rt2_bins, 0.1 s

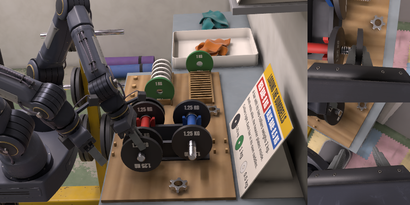R 328 -319 1072, 36 25 -90, 57 -82 -1, 69. L 433 -133 973, 44 0 -90, 0 -100 0, 13. Base. Camera 607 -1432 1853, -8 87 -49, 100 6 -7

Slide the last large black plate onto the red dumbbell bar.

0 128 128 128 128 128 128 96 128 134 128 128 128 128 239 128 128 128
